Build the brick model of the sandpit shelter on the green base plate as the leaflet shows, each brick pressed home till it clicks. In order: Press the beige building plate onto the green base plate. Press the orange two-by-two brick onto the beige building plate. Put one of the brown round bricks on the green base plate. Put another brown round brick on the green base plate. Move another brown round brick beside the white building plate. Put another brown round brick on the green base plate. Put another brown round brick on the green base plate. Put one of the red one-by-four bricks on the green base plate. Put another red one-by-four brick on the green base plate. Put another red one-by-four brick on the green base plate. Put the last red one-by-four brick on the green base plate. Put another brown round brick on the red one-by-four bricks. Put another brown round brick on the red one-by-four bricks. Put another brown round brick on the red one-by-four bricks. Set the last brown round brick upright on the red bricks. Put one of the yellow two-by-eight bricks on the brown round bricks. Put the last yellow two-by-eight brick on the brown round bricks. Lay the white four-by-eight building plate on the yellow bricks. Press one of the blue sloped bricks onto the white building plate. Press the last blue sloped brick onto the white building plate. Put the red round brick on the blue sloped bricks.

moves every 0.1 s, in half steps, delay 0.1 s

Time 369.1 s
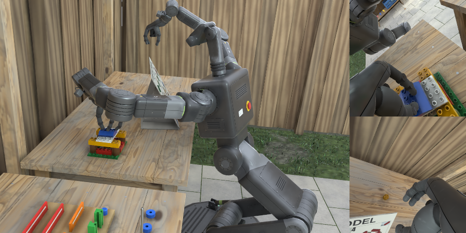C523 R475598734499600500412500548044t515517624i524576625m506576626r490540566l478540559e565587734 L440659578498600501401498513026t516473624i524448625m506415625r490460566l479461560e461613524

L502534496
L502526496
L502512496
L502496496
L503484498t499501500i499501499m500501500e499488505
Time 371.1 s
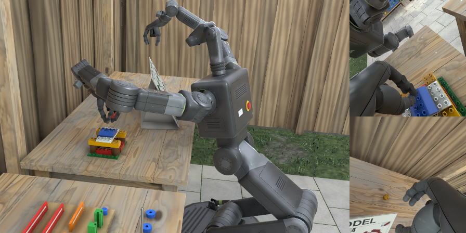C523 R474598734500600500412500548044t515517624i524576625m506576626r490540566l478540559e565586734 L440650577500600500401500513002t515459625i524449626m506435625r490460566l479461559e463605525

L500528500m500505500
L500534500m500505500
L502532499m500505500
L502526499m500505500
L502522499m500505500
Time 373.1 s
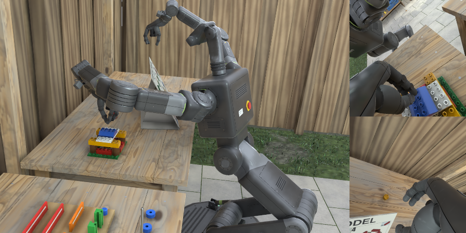C523 R475598734499600500412500548044t515517624i524576625m506576626r490540566l478540559e566586734 L440650577500600500401500513000t515456624i524449626m506447624r490459557l478459552e463605525

Lr500500502
L501496502500498500500l501500501
L501492513500494500500t500505501i501495501m501494501r500500502l500500502
L498486529500488500500t499520502i501482502m501487501r500501504l501502503
L497484550500478500500t500529501i500473501m500476501r500501505l500502503
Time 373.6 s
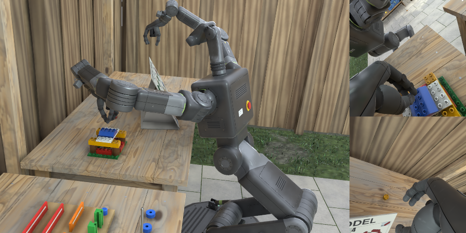C523 R475598734500600500412500548044t515517624i524576625m506576626r490540566l478540559e566586734 L440650578500600500401500511000t515457624i525448626m506446624r490458560l479459554e463604526

L496486568500470500500t500526500i499479500r500501505l500500502
L495492582500464500500i498486498m500485500r500500502l500500502e483484545
L494496587500462500500r500500501e483482550
L494498592500460500500m500496500e483488550
L494500592500458500500l500500501e484494547
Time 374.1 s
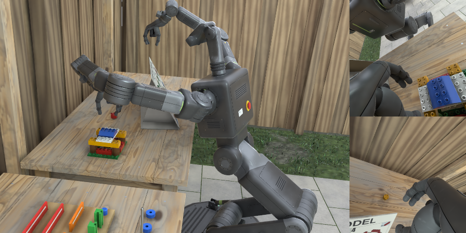C523 R474598734500600500412500548044t515517624i524576625m506576626r490540566l478540559e565586734 L438648594500600499401500487054t515488625i524419626m506419625r490460566l479461558e459601535

L495502589501458502500i500499500e484494547
L495504589501460502500e486498543
L493506590503460501500e483510542
L494508592503460501500e481518542
L494512592502458499500e482526543
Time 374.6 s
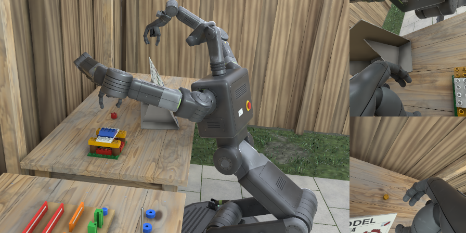C523 R475598734499600500412500548044t515517624i524576625m506576626r490540566l478540559e566586734 L437649617500600499411500455056t515489625i523418625m506418625r490460566l479461559e455600546

L494512592500458500500e485516546
L493514590501460502500e489506548
L495516589501460502500
L493524590501460502500
L491526591501460502500e490522550
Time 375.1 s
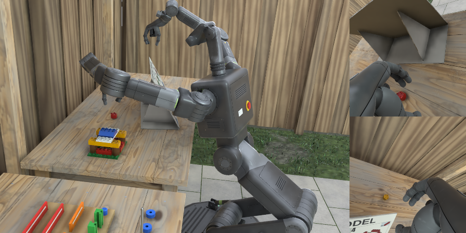C523 R475598734500600500412500548044t515517624i524576625m506576626r490540566l478540559e566586734 L435652639501600499431500427056t515489625i523418625m506418625r490460566l479461559e452603557

L491532591501460502500e492520553
L493538590501458502500e494516557
L494548580501462502500e498510555
L494556569501468502500e498514552
L497556546501478502500
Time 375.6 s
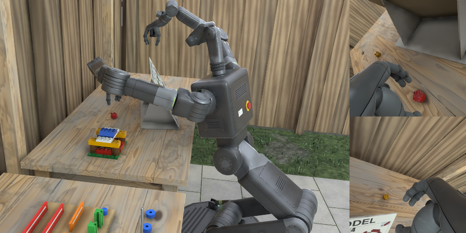C523 R475598735500600500412500548044t515517624i524576625m506576626r490540566l478540559e565587734 L433661661501600499459500409056t515489625i523418625m506418625r490460566l479461559e451606570

L498548524501488502500
L500528507
L500512500
hold
hold
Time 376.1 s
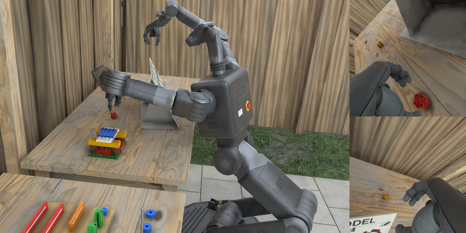C523 R475598735500600500412500548044t515517624i524576625m506576626r490540566l478540559e565587734 L432671668500600499469500405056t515489625i523418625m506418625r490460566l479461559e450609575

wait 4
L501496495
hold
hold
L502498499
hold
L502508499t500495500i500505500m500505500
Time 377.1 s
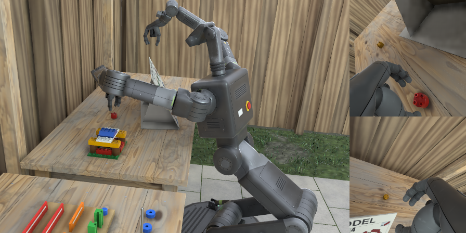C523 R475598735500600500412500548044t515517624i524576625m506576626r490540566l478540559e565587734 L432670668500600500469500405056t515489625i523418625m506418625r490460566l479461559e450609574

L501526497
L501542497t500495500i500505500m500505500
L501544497t500496500i500505500m500505500
L501536497t500496500i500505500m500505500
L501522497t500496500i500505500m500505500e499512505
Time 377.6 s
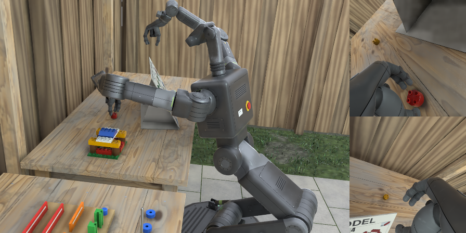C523 R475598735500600500412500548044t515517624i524576625m506576626r490540566l478540559e565587734 L432678668500600500469500405043t515483625i523425625m506425625r490460566l479461559e450613575

L501510497t500495500i500505500m500505500e500504504
Lt500495500i500505500m500505500e500502504
L502498499t500495500i500505500m500505500
Lt500495500i500505500m500505500
Lt500495500i500505500m500505500
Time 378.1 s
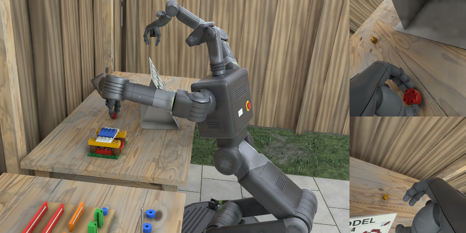C523 R475598735500600500412500548044t515517624i524576625m506576626r490540566l478540559e566587734 L432681667500600500469500405028t515476625i523433625m506433626r490460566l479461559e449614575

Lt500496499i500502499m500502499
Lt501486496i499505498m500505497r500500498l500500499
Lt502477493i499509497m500509496r500500497l501500497
L501488497t502475492i499511497m500511496
L501470497i498513496m499512495r500500497l501499497
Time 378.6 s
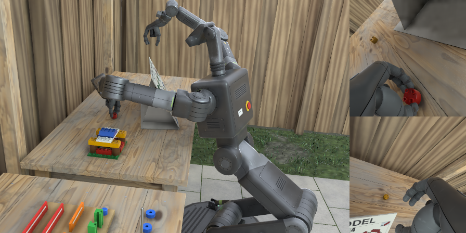C523 R475598735500600500412500548044t515517624i524576625m506576626r490540566l478540559e565587734 L432681667500600500469500405024t515473624i524434625m506434625r490460564l479461557e449614575

L503448489r500500497
L505428474500506500500r500500497l500500498e506464478
L507420449500512500500r500500497l500500498e506460459
L507422426500518500500
L509434406500522500500r500499497l500499498
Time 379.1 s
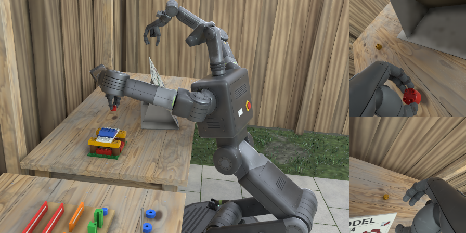C523 R475598735500600500412500548044t515517624i524576625m506576626r490540566l478540559e566586734 L433667661500600500464500407024t515473624i523434625m505434625r490460559l479460554e450608570

L509444397500524500500
L511452393500526500500e511492421
L512460391499528498500r499499499l500499499e515494424
L513466388499528498500e519500422
L512474383499528498500e518510424
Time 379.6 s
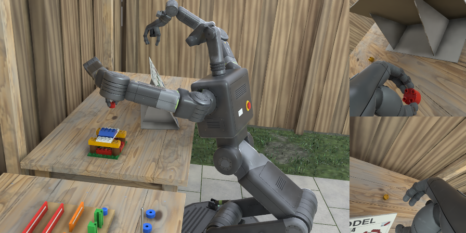C523 R475598734500600500412500548044t515517624i524576625m506576626r490540566l478540559e566586734 L435655637499600500446500416024t515473624i523434625m505434625r490458557l478459552e453604551

L512476383499528498500r500499499e520512428
L512480383499528498500e524510430
L513484385499528498500e526512434
L512488383500528500500e528514437
L512496383498530501500e530518440
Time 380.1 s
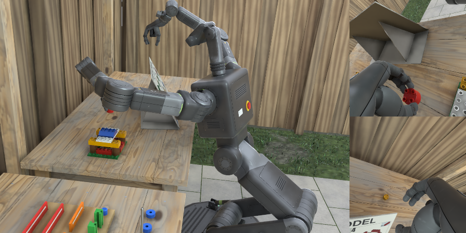C523 R474598734500600500412500548044t515517624i524576625m506576626r490540566l478540559e565586734 L437650609500600501428501431024t515473624i523434625m505434625r490458556l478458551e458607532

L512502383498528501500e529520443
L510508392497526499500e528522449
L509514406499522498500e527520459
L508522430499518498500
L506526459497512499500
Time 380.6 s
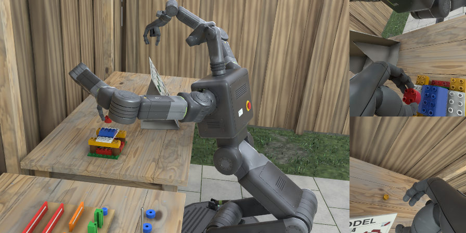C523 R475598734500600500412500548044t515517624i524576625m506576626r490540566l478540559e565586734 L440652584500600501415500447024t515473624i523434625m505434625r490458556l478458551e466612518

L505520481
hold
L503500498500500500500
hold
hold
hold
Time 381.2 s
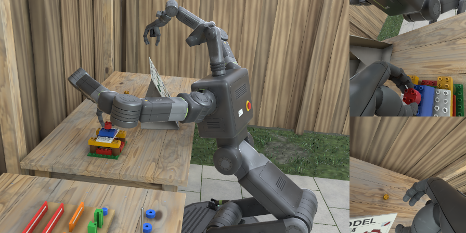C523 R474598734500600500412500548044t515517624i524576625m506576626r490540566l478540559e565586734 L440655580500600500413500451024t515473624i523434625m505434625r490458556l478458551e468614515

hold
L501498502
hold
hold
L503498501
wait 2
L503502501500502500500
L502506499497504499500
L502508499
L502506499
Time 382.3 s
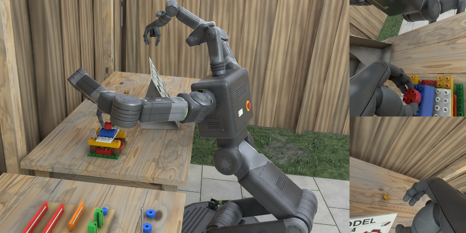C523 R474598734500600500412500548044t515517624i524576625m506576626r490540566l478540559e565586734 L440656580500600500412500452024t515473624i523434625m505434625r490458556l478458551e467614515

L503508501
L503508501
L503512501
L503516501
L502522499
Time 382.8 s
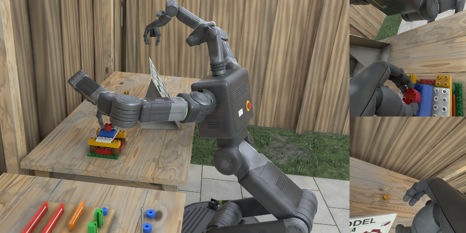C523 R475598734500600500412500548044t515517624i524576625m506576626r490540566l478540559e565586734 L440658580500600499412500452024t515473624i523434625m505435624r490458556l478458551e467614516

L502522499t501476493m501511497r500499500
L502520499
Lt503476492i499511497
hold
hold
L501510497t501487497i499505499m500505498
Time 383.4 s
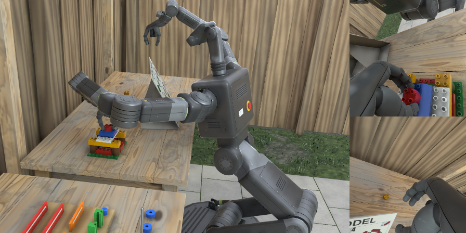C523 R475598735500600500412500548044t515517624i524576625m506576626r490540566l478540559e565587734 L440659580500600499412500452024t515474624i524435625m506435625r490457556l478458551e467615516

L501502497t499500500i499500500m500501500
L502500499t500501500i499499500m500499500
L502498499t500502500i500499500m500499500
L502488499t500502500i500498500m500498500
L503474501500498500500t500502500i500497500m500498500
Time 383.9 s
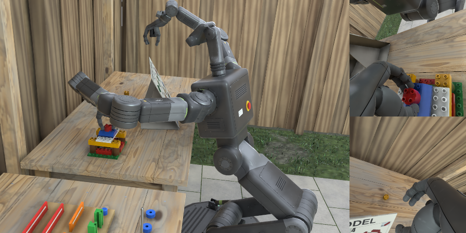C523 R474598734500600500412500548044t515517624i524576625m506576626r490540566l478540559e565587734 L440659580501600499412500452028t515476624i524433625m506433625r490457556l478458551e467615516

L507456512501492502500t500507500i500491500m500490500r500502503l500501501
L513446530501484502500t500512500i500486500m500485500r500503504l501503503
L520452549500472500500t500516500i500483500m500482500r500502507l501502505e501480509
L524464560500464500500t500513500i500487500m500487500l500501503e500478507
L525478566500462500500r500500504l500500502
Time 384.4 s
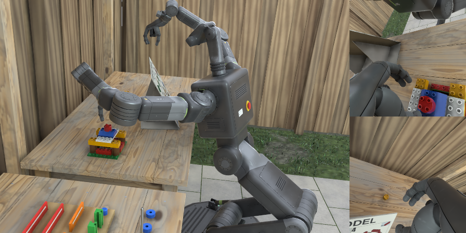C523 R475598734500600500412500548044t515517624i524576625m506576626r490540566l478540559e565586734 L442650586500600499419500441061t515491624i524416625m507415625r490460562l479461555e467612516

L526484568503462501500t500503500l501501502
L526490568503460501500r500500502l501501502
L526492568503460501500l500500502
L525494566500460500500r500500501
L525496566500460500500e493484516
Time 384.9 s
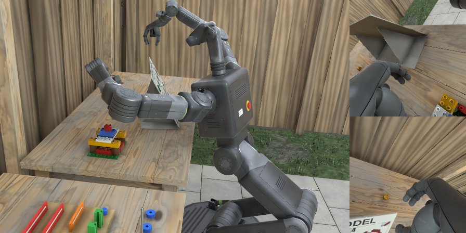C523 R474598734500600500412500548044t515517624i524576625m506576626r490540566l478540559e565586734 L448647603500600500443500418070t515496624i524411625m507411625r490460565l479462558e467610518

L526498568500460500500l500500501e494476517
L526500568503460501500
L526500568503460501500
L525502566503462501500
L522504557500468500500
